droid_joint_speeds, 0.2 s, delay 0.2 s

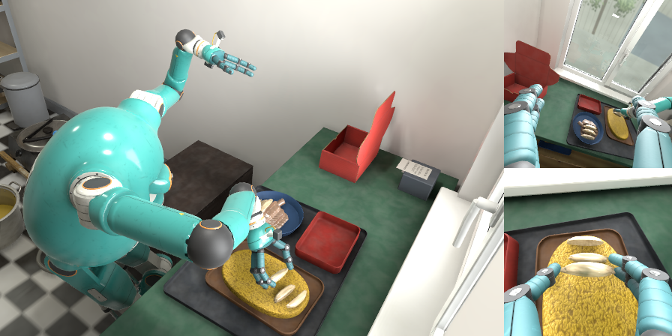R joints 118 60 -99 122 -119 96 38, 522 -221 82, 48 -46 -75, -63 -77 7, 74, tips 0 -49 146, 12 38 147, -12 46 147. L joints 15 69 76 138 -76 72 -53, 363 322 410, 85 -49 -18, -42 -84 34, 126, tips 0 75 145, 12 -74 147, -12 -74 147. Torso joints 401. Base. Camera 439 -921 986, -1 79 -62, 100 6 6

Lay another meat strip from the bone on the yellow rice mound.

[-0.13, -0.06, -0.06, -0.03, -0.14, -0.05, 0.08, 0.53, 0.000, -0.009, 0.000, 0.000, 0.000, 0.000, 0.000, 0.008, 0.000, 0.00, 0.00, 0.01, 0.01, 0.00, 0.00, 0.01, 0.00, 0.000, 0.000, 0.000, 0.000, 0.000, 0.000, 0.000, 0.000, 0.000, 0.000, 0.000, 0.000, 0.00]
